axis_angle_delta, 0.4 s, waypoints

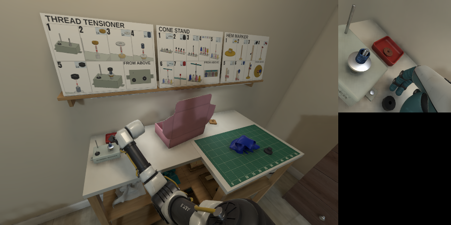R 604 -337 25, 0 0 -100, 97 -24 0, 42, tips 15 18 124, 24 75 125, 6 75 125, -10 40 66, -21 39 60. Base. Head -48 28. Camera 99 -72 599, 54 -66 -52, -74 -66 7

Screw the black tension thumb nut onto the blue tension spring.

position: 0.0 0.0 -0.9; rotation: 0.28 -0.96 -0.09 0.1; gripper: 4.2; thumb: 0.0 0.0 0.0; index: 0.0 0.1 0.0; middle: 0.0 0.0 0.0; ring: 0.0 0.0 0.0; little: 0.0 0.0 0.0
base: 0.0 0.0 0.0
head: 0.2 0.0
